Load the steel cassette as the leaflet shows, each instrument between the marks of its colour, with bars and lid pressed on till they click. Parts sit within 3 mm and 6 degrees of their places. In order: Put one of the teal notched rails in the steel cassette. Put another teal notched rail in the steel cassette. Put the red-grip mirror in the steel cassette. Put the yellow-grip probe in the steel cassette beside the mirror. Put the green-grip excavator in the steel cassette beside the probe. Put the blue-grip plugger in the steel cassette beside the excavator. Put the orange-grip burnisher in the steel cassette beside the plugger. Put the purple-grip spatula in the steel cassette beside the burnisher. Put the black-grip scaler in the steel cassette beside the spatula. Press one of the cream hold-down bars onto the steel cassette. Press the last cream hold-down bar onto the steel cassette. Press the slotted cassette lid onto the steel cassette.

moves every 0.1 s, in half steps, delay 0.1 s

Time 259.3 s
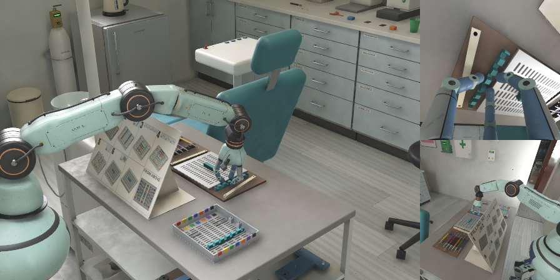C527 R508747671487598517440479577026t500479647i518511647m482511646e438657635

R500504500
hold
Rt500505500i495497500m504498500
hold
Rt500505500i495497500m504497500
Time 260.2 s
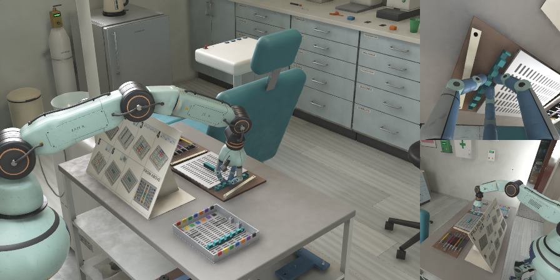C527 R508747671487598517440479577014t500485647i512508647m487508647e439657635

R500490500t500507496i493495496
R500480500t500508496i494495496m507495496
R500476500
R500480500i494494497
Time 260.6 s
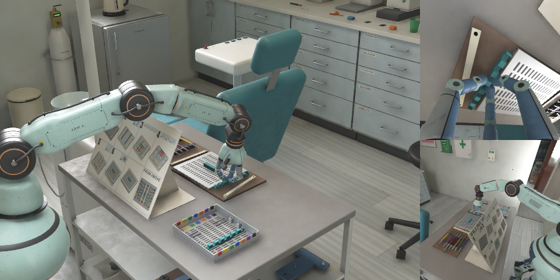C527 R508745671487598517440479577009t500486646i509507645m490507645e438656635

R500486500m506495497
R500492500
R500496500
hold
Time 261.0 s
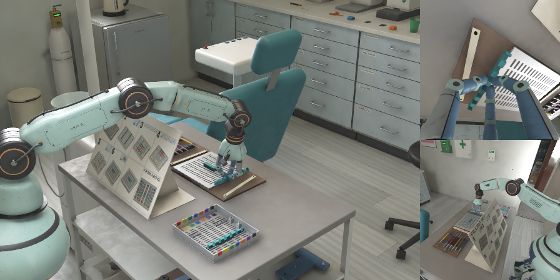C527 R508742671487598517440479577009t500486646i509507645m490507645e438654635

R500498500
R500498500
hold
hold
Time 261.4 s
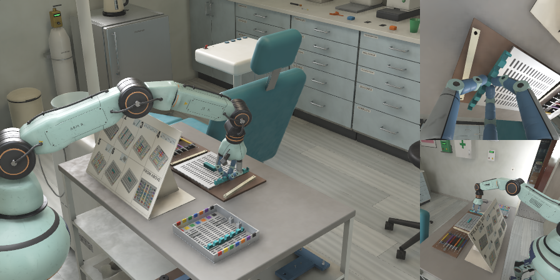C527 R508742671487598517440479577009t500486646i509507645m490507645e438654635

hold
R501490498500500496500
R502482494499500491500
R503480486498502482500
R504482478498502473500
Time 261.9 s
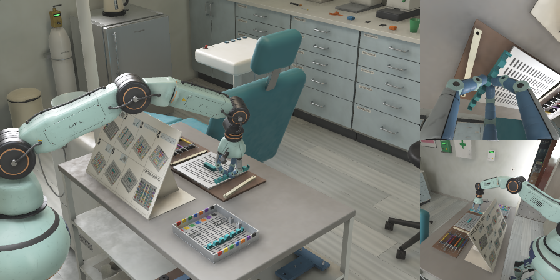C527 R509739670492598516439482578009t500486646i509507645m490507645e437650635

R504480474496502466500
R504482474497502464500i495493496m505494496
R505482470497502464500
R508480462494502465500
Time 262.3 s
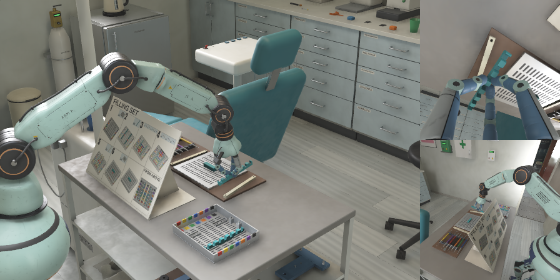C527 R510736665517597515438499579009t500486646i509506645m490506645e429634633

R508476443493502474500
R503476422492500482500
R486486411490500494500
R466498411487502506500
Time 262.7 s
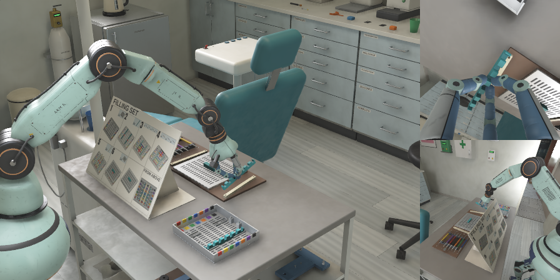C527 R512731650534593510440514579009t500485646i509506645m490506645e423623628

R455504413486502509500
R448508413485502511500
R445510416484502513500
R444512418484502513500
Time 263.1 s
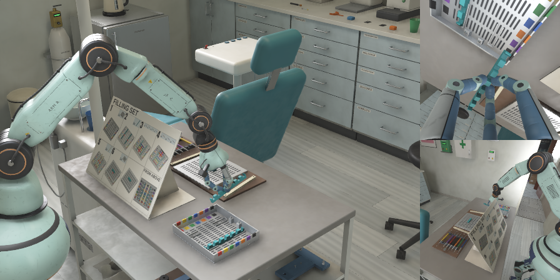C527 R501732631528596500440518578009t500485646i509506645m490506645e419617621

R444514420484502513500
R445514422484502513500
R454518432487502512500
R467522448490502509500
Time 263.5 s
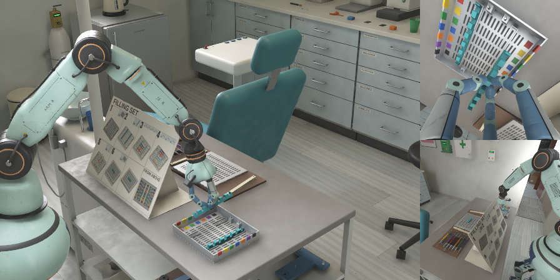C527 R489735613519597489439521576009t500485646i509506645m490506645e416613616

R479524470
R491522490497500503500
R497516497497500501500t500509496i496493497m504495498
R500510500
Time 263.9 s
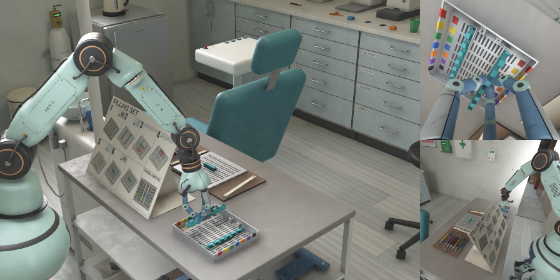C527 R485740607516598485439522576009t500485646i509506645m490506645e418614615

hold
R500502500
hold
R500502500
hold
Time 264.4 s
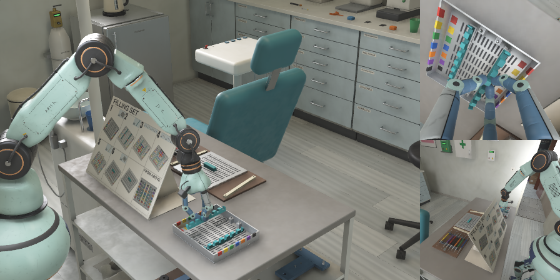C527 R485741607516598485439522576009t500485646i509506645m489506645e418615615

hold
hold
R500510500501502498500
R500522500502504494500
R500528500
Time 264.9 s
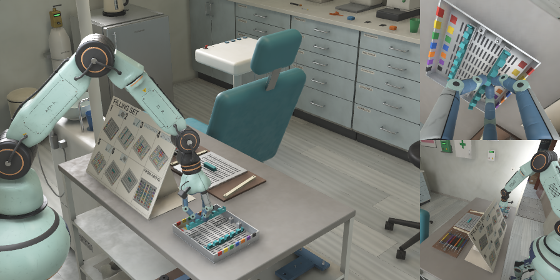C527 R485742607517597485439522576009t500485646i509506645m489506645e419615615

R500528500
R500522500
R500512500
R500506500
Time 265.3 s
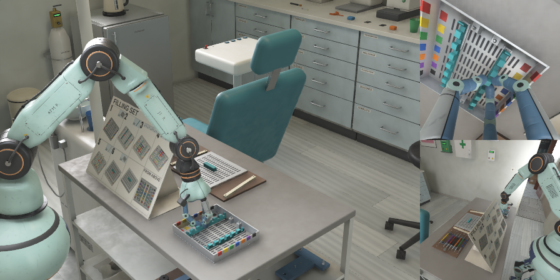C527 R485748607518597486441523577009t500485646i509506645m489506645e421618615

Rt500510495i496494497m504494497
R498502499
R498502499499500502500
R498502499499500504500
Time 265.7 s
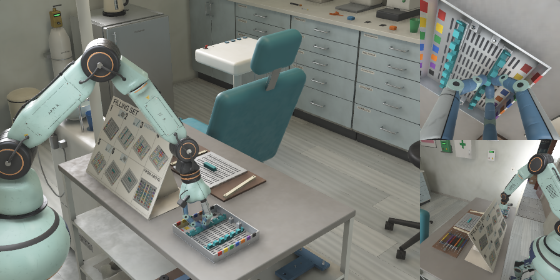C527 R485748607518597486441523577009t500485646i509506645m489506645e422618615

R500502500499500504500
hold
R499502502505500504500
R501502498515500512500
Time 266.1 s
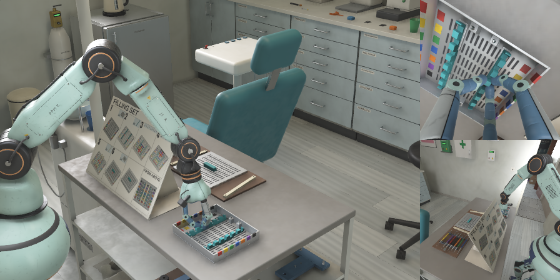C527 R485749607516597485440522577009t500485646i509506645m489506645e422619615

R504502495522500520500
R504504495523500518500
R504504495518500514500
R503502499512500509500
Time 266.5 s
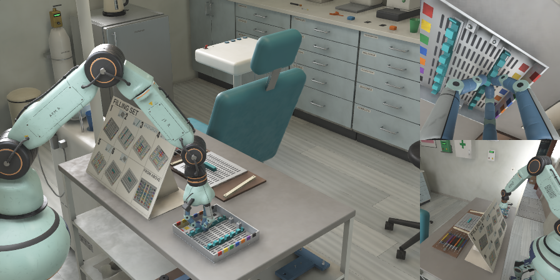C527 R485749607505600498439505579009t500485646i509505645m489506645e425621611

hold
hold
Rt500508497i497496498m503496498
Rt500503499i499499499m501498499
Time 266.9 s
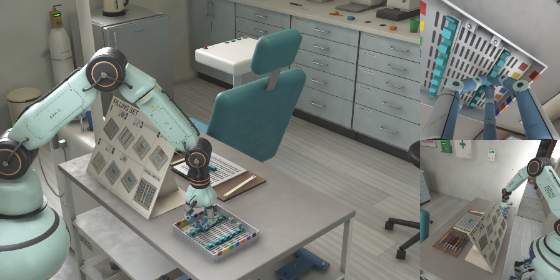C527 R486749607501600503438499579009t500485646i509505645m489506645e426623609

Rt500499500i501501500m499501500
Rt500497500i503502500m497502500
Rt500495499i505502500m495502500
R500502500t500493500i508504501m493504501
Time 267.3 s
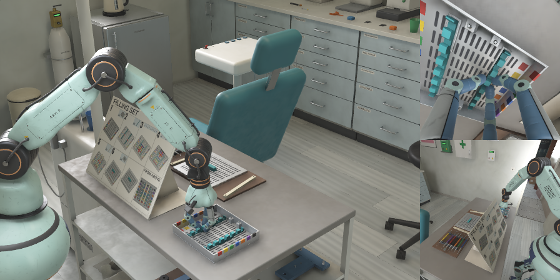C527 R486749607501600503439499579012t500483647i510506645m488507645e426623609

Rt500496500i507504501m494504501
Ri505503501m496503501
hold
R500496500
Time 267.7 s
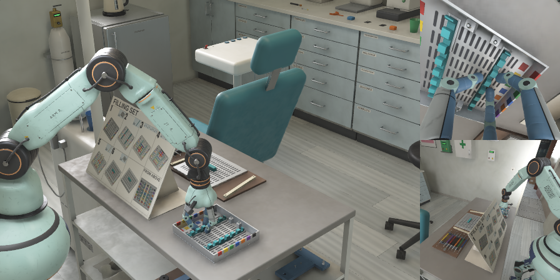C527 R485750607501600503439499579027t500477647i518510646m482511646e427623609

R500492500
hold
hold
hold
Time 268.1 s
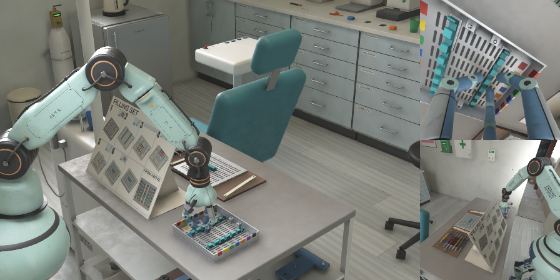C527 R485748607501600503439499579028t500477647i519511646m481511646e426622609

R501486503t500505500i497498500m503498500
R505470510501502498500
R517460539502508494500t500505500i496498500m503498500
R527458567504514491500t500501500i499500500m500500501
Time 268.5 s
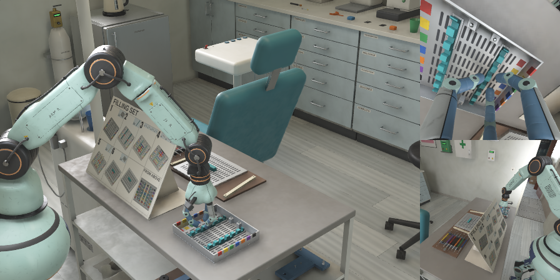C527 R486745608502600503439499579023t500481647i517510646m483510646e425621609

R535462587507518488500t500504498i496498498m504498498
R538466595508520486500t500501500i498499500m502499500
R540468595508520486500t500503499i497498499m503498498
R540468595510520487500t500505498i494497497m506497497
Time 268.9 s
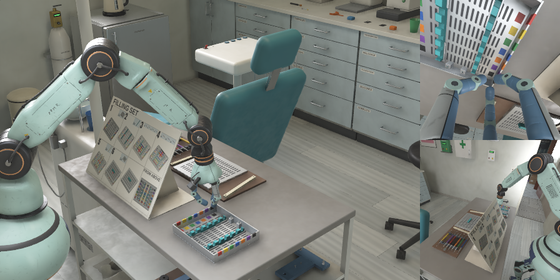C527 R493737625511599506450500586016t500484646i514508645m486508646e421618616

R538470595510520487500t500499501i502501501m499501501
R535470596510522487500t500500501i499499500m501499500
R529472602511524487500t500503499i496497498m504497498
R520476602513524488500t500499500i501501501m499501501
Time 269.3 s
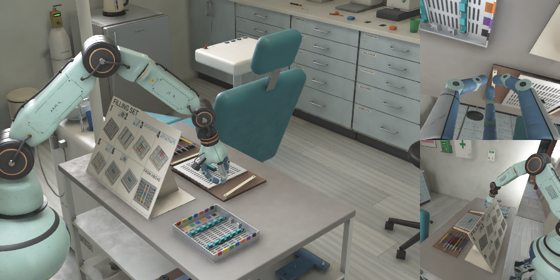C527 R502730646522597510464499593013t500485646i512507645m487507645e420618625

R505484601516526491500t500497501i503502502
R492490602517528496500
R477496603518530498500
R461502599517532500500
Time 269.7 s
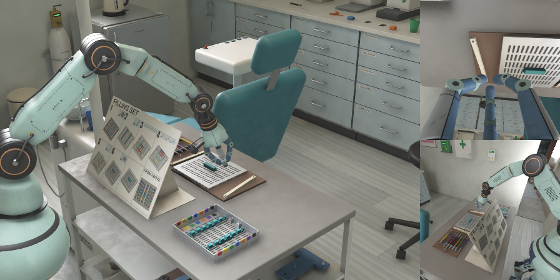C527 R503726670530594515484490598014t500484646i513508646m487508646e417619634

R444510592517532505500
R435516584518532509500
R430518580516532513500
R431518578514532514500
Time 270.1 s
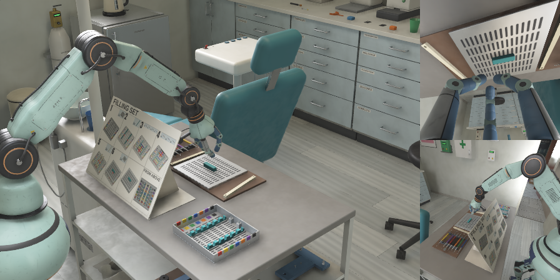C527 R492728690531593519508477597015t500484647i513508646m487508646e412619642

R430520580511532515500
R433520583508532518500
R441516584503532519500
R448512583499532519500
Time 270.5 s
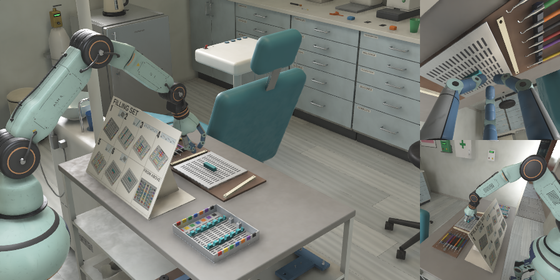C527 R477732708525595519535472590015t500484647i514508646m487508646e408621651

R453510582496532520500
R460508581494530521500
R464508580492528520500
R467508577490528520500
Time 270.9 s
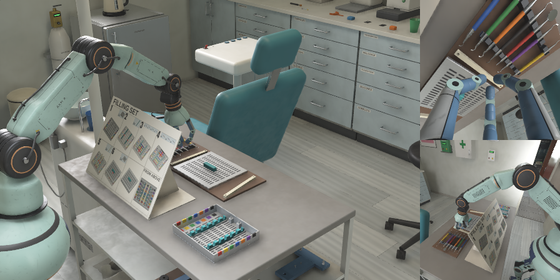C527 R466734726514598512559482579015t500484647i514508646m487508646e406630662

R470512570488526519500
R474516561490522515500
R483522538494514509500
R493524519499506504500
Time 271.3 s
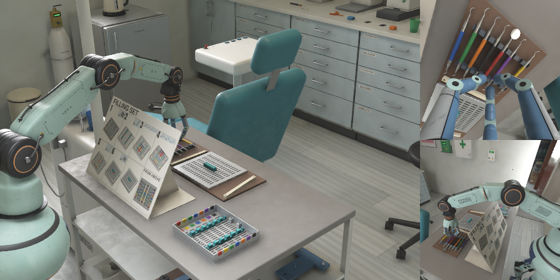C527 R458737741502600501575498566015t500484647i514508646m487508646e407649674

R498518506499502502500
R499512502
R500508500
R500504500
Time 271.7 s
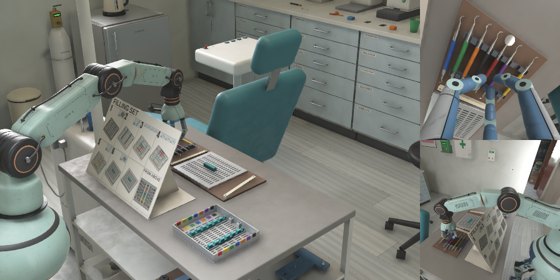C527 R457741743500600500577500564015t500484647i514508646m487508646e407655676

hold
R500502500
R500502500
hold
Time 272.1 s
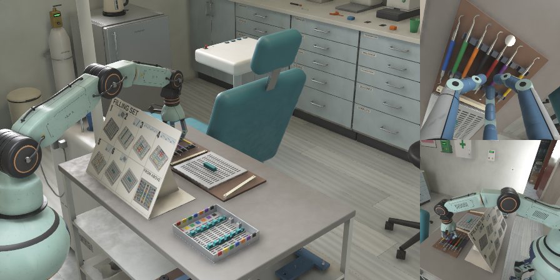C527 R457742743500600500577500564015t500484647i514508646m487508646e407656676

hold
R497510501500502500500
R493522502
R495526502
R499520502
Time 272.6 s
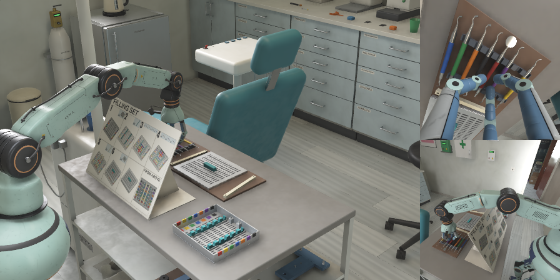C527 R457744743500600500577500563015t500484647i514508646m487508646e407656677

R500514500
R500510500
Rm499501501
R500504500
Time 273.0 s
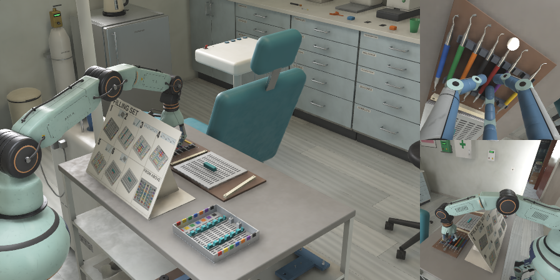C527 R456747744500600500577500564014t500485646i513507646m487507646e407658677

hold
R500506500i501502501
Rt500503501i497499501m503499501
Rt500502499i497499499m503499499
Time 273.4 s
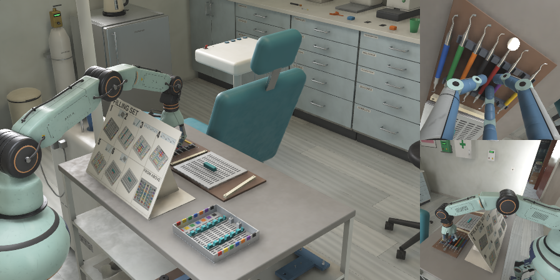C527 R456747744500600500577500564014t500485646i513507646m487507646e407658677

Rt500504497i493497496m507497496
Rt500507496i491495494m509495494
R500500500
R500490500
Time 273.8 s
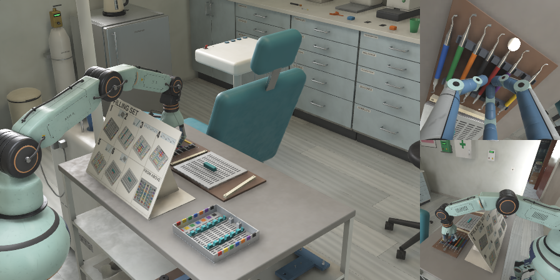C527 R456748744500600500577500564006t500487645i508506644m492506644e407658677

R502482501
R500478500
R500480500
R500484500
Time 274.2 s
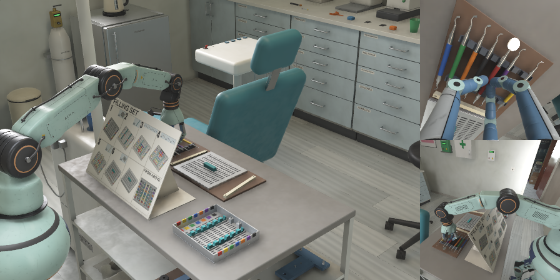C527 R456744744500600500577500564003t500488645i507505643m493505643e407656677

R500490500
R500496500
R500498500
hold
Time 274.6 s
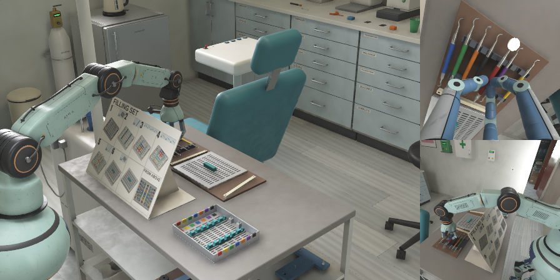C527 R456742744500600500577500564003t500488645i507505643m493505643e407655677

R500498500
hold
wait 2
R506490491503500499500
R513482477504500495500
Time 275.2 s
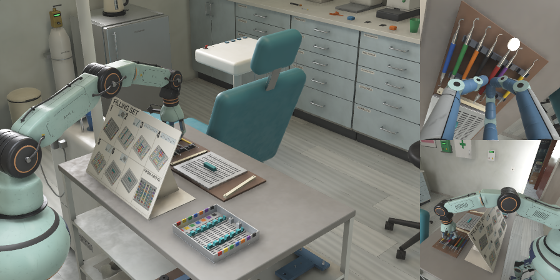C527 R456742743500600500577500564003t500488645i507505643m493505643e407655677

R525476452509500488500
R537474429516502482500
R545470412519502479500
R547474409516500481500
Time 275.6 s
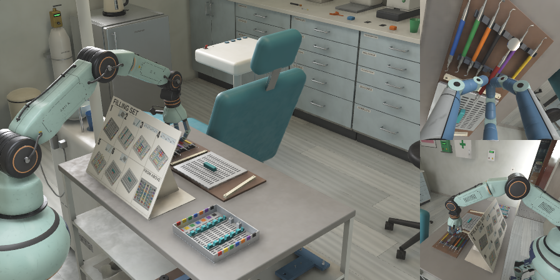C527 R463736732510599509577486562003t500488645i507505643m493505643e407639668

R549478410513500484500
R550482412510500485500
R553484414506500485500
R555486410503502488500
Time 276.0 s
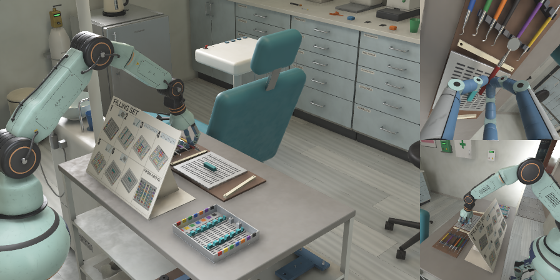C527 R475732712523595519574470560003t500488645i507505643m493505643e407623654

R556490412501502492500
R559492411499500491500
R557496415498500493500
R560496414496502494500
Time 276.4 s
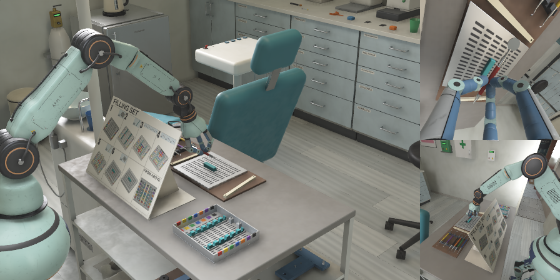C527 R488729692530593520572464560003t500488645i507505643m493505643e410619644

R558498413493502497500
R557498411493502497500
R549500410494502500500
R541502402493502502500
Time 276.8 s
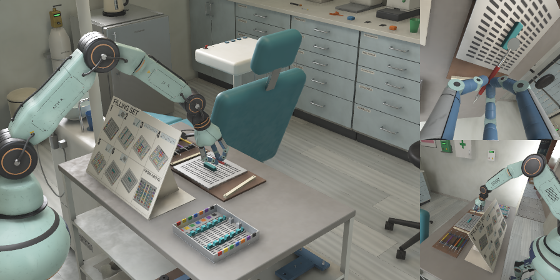C527 R501729673532593516572465560003t500488645i507505643m493505643e416619636

R529504400491502505500
R519504398490502509500
R505506399489502511500
R493508398490502513500
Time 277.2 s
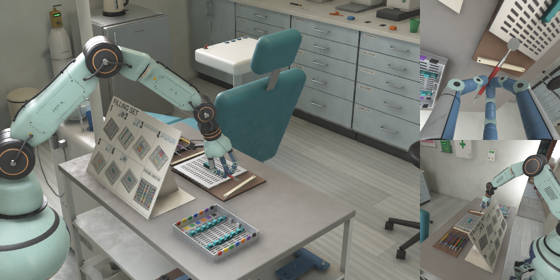C527 R506730650528596510574472561003t500488645i507505643m493505643e420620628

R481510400489500517500
R472512401488500519500
R465512404490502520500
R458512406489502522500
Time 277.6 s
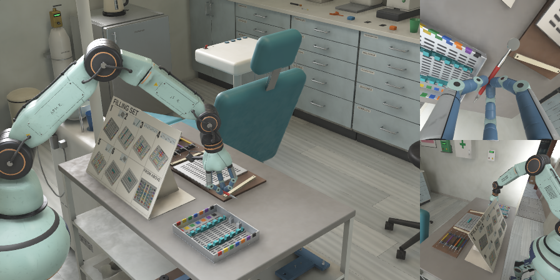C527 R501732628515599502577487563003t500488645i507505643m493505643e422620620

R455514407489500523500
R455516407489500523500
R456514410489500522500
R456514410489502522500
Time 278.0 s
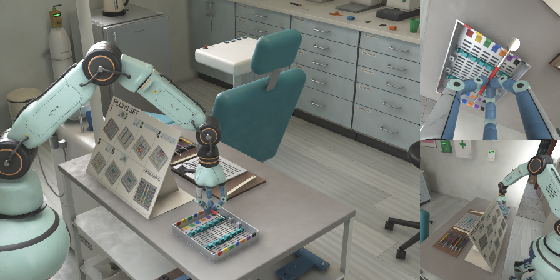C527 R491735607499600495578504563003t500488645i507505643m493505643e424620612

R461520420490502520500
R469524436492500516500
R481524460494500510500
R493524484496500505500
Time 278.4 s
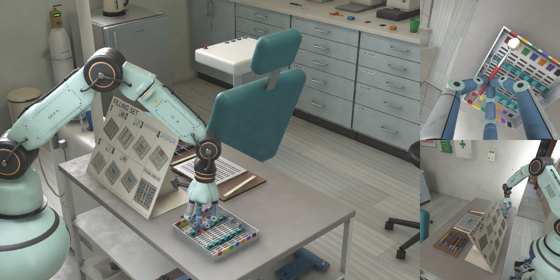C527 R483740591486598489577518561003t500488645i507505643m493505643e426622605

R497518497
R500510500
R500506500
hold
